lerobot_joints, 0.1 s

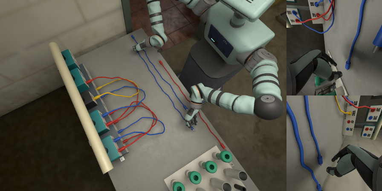R joints 126 66 -126 126 80 -105 111, 530 -307 50, 1 -72 -70, 100 2 0, 11, tips 13 23 104, 13 57 105, 5 36 62. L joints 127 64 -127 125 88 -110 118, 515 317 50, -8 72 -69, -99 -12 0, 12, tips 13 -22 104, 12 -57 106, 6 -37 62. Torso joints 131. Base. Camera 807 295 912, -15 -30 -94, -87 50 -2
{"right_j1.pos": 125.9, "right_j2.pos": 65.6, "right_j3.pos": -125.5, "right_j4.pos": 125.6, "right_j5.pos": 79.6, "right_j6.pos": -104.7, "right_j7.pos": 110.7, "right_grip.pos": 14, "right_thumb_x.pos": 12.6, "right_thumb_y.pos": 22.6, "right_thumb_z.pos": 104.0, "right_index_x.pos": 12.8, "right_index_y.pos": 56.5, "right_index_z.pos": 105.2, "right_middle_x.pos": 5.3, "right_middle_y.pos": 36.4, "right_middle_z.pos": 62.3, "left_j1.pos": 127.0, "left_j2.pos": 64.4, "left_j3.pos": -126.8, "left_j4.pos": 125.1, "left_j5.pos": 87.6, "left_j6.pos": -109.7, "left_j7.pos": 117.9, "left_grip.pos": 15, "left_thumb_x.pos": 12.7, "left_thumb_y.pos": -22.5, "left_thumb_z.pos": 104.4, "left_index_x.pos": 12.3, "left_index_y.pos": -56.8, "left_index_z.pos": 105.6, "left_middle_x.pos": 5.6, "left_middle_y.pos": -36.9, "left_middle_z.pos": 62.0, "t1.pos": 131.4, "forward.pos": 0.0, "left.pos": 0.0, "turn_left.pos": 0.0}

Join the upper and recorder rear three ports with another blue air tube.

{"right_j1.pos": 124.5, "right_j2.pos": 64.5, "right_j3.pos": -125.7, "right_j4.pos": 124.8, "right_j5.pos": 78.9, "right_j6.pos": -104.7, "right_j7.pos": 112.0, "right_grip.pos": 14, "right_thumb_x.pos": 12.3, "right_thumb_y.pos": 22.1, "right_thumb_z.pos": 104.4, "right_index_x.pos": 12.5, "right_index_y.pos": 56.8, "right_index_z.pos": 105.2, "right_middle_x.pos": 5.3, "right_middle_y.pos": 36.5, "right_middle_z.pos": 62.5, "left_j1.pos": 125.2, "left_j2.pos": 64.3, "left_j3.pos": -126.7, "left_j4.pos": 124.6, "left_j5.pos": 85.2, "left_j6.pos": -108.6, "left_j7.pos": 117.6, "left_grip.pos": 15, "left_thumb_x.pos": 12.6, "left_thumb_y.pos": -22.1, "left_thumb_z.pos": 104.7, "left_index_x.pos": 12.3, "left_index_y.pos": -56.5, "left_index_z.pos": 105.6, "left_middle_x.pos": 5.5, "left_middle_y.pos": -36.6, "left_middle_z.pos": 61.8, "t1.pos": 131.4, "forward.pos": -0.1, "left.pos": 0.0, "turn_left.pos": 0.0}
